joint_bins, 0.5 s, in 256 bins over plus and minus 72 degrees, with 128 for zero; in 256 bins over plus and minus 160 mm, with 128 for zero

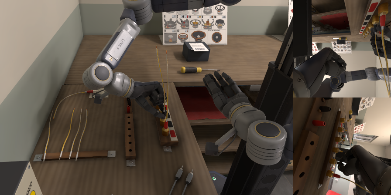R joints 1 75 -111 54 -46 107 -19, 320 6 64, -62 48 -62, -61 -79 0, 0, tips 15 36 124, 16 57 126, 7 45 63, -10 43 56, -22 42 51. L joints -40 -49 29 124 113 -75 115, 204 36 196, 34 -82 47, 48 57 66, 0, tips 15 -41 123, 22 -51 126, 4 -50 125, -12 -51 122, -27 -53 109. Torso joints 633. Base. Camera 466 543 493, -14 -82 -56, -99 15 3

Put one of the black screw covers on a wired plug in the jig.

194 124 118 193 135 46 181 0 128 128 128 128 128 128 128 128 128 128 128 128 128 128 128 128 128 129 128 128 128 128 0 128 128 128 128 128 128 128 128 128 128 128 128 128 128 128 127 128 128 128
